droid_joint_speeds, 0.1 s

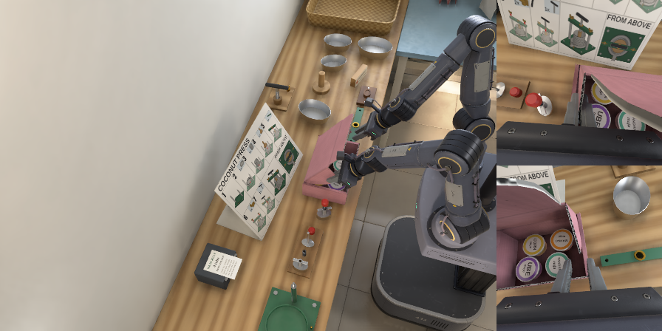R joints -21 16 5 128 -81 31 95, 444 -107 146, 60 2 -80, -6 -100 -7, 24. L joints -46 26 -28 121 -80 19 93, 494 108 135, 63 1 -77, 4 -100 3, 2. Torso joints 464. Base. Camera 355 976 1464, 27 -51 -81, -94 -34 -10

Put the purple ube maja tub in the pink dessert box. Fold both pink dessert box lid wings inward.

[0.66, -0.30, 0.23, -0.20, 1.82, -0.26, -1.75, 0.78, 0.00, 0.00, 0.00, 0.00, 0.00, 0.00, 0.00, 1.00, 0.000, 0.000, 0.000, 0.00]
